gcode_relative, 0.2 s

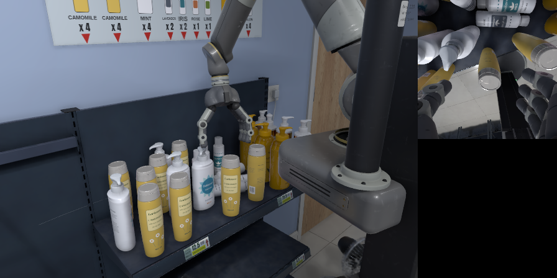R 461 144 274, -21 1 -98, -17 -98 2, 118, tips 0 -75 176, 30 67 178, 0 66 178, -30 67 178. Base. Camera -368 568 601, 86 -38 -33, -41 -91 -3

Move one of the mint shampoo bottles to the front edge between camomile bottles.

G91 G1 X4.6 Y5.8 Z-0.7 A-0.2 B-1.2 C9.4 S100.7
M100 (thumb) 0.0 4.7 0.3
M100 (index) 0.0 -7.5 0.1
M100 (middle) 0.0 -7.6 0.1
M100 (ring) 0.0 -7.6 0.0
